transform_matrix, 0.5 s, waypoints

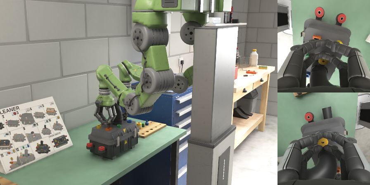R 429 -99 967, 0 0 -100, -98 18 0, 0, tips 18 -6 142, 18 4 140, -18 7 143, -18 -11 144. L 424 78 962, -1 0 -100, 98 21 -1, 0, tips 18 8 139, 18 -2 137, -18 -6 140, -18 2 139. Base. Camera -582 1255 1480, 55 -80 -23, -83 -57 1
right matrix: -0.176 -0.984 -0.003 0.429 -0.984 0.176 0.001 -0.099 -0.001 0.003 -1.000 0.967; gripper: 0.000; thumb: 0.018 -0.006 0.142; index: 0.018 0.004 0.140; middle: -0.018 0.007 0.143; ring: -0.018 -0.011 0.144
left matrix: -0.209 0.978 -0.012 0.424 0.978 0.209 -0.001 0.078 0.001 -0.012 -1.000 0.962; gripper: 0.000; thumb: 0.018 0.008 0.139; index: 0.018 -0.002 0.137; middle: -0.018 -0.006 0.140; ring: -0.018 0.002 0.139
base: 0.000 0.000 0.000

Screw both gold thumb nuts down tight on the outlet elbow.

right matrix: -0.178 -0.984 0.001 0.427 -0.984 0.178 0.002 -0.110 -0.002 -0.001 -1.000 0.988; gripper: 0.038; thumb: 0.018 -0.027 0.146; index: 0.018 0.027 0.147; middle: -0.018 0.025 0.147; ring: -0.018 -0.026 0.147
left matrix: -0.209 0.978 -0.003 0.425 0.978 0.209 -0.005 0.066 -0.004 -0.004 -1.000 0.989; gripper: 0.039; thumb: 0.018 0.027 0.147; index: 0.018 -0.028 0.147; middle: -0.018 -0.028 0.147; ring: -0.018 0.038 0.148
base: 0.000 -0.001 -0.004
